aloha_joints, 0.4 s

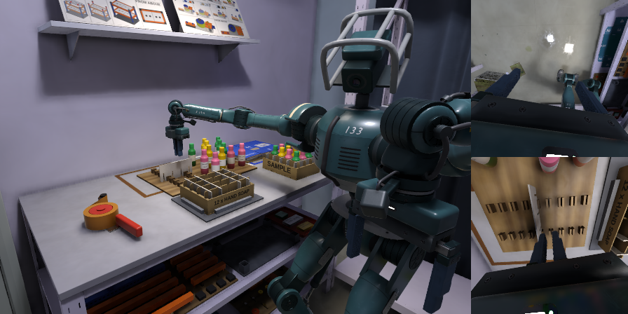R joints 82 74 -68 56 -100 101 -45, 422 -639 139, -1 1 -100, -42 91 1, 13. L joints -24 122 29 95 118 -88 19, 426 406 239, 0 0 -100, 0 -100 0, 110. Torso joints 325. Base. Camera 774 610 512, -44 -85 -29, -89 46 0
[-0.427, 2.122, 0.502, 1.662, 2.066, -1.536, 0.337, 1.00, 1.436, 1.293, -1.183, 0.969, -1.740, 1.771, -0.779, 0.11, 0.325, 0.000, 0.000, 0.000]

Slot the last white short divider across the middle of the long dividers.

[-0.428, 2.122, 0.502, 1.662, 2.067, -1.536, 0.337, 1.00, 1.431, 1.228, -1.189, 0.769, -1.779, 1.716, -0.767, 0.11, 0.325, 0.000, 0.000, 0.000]
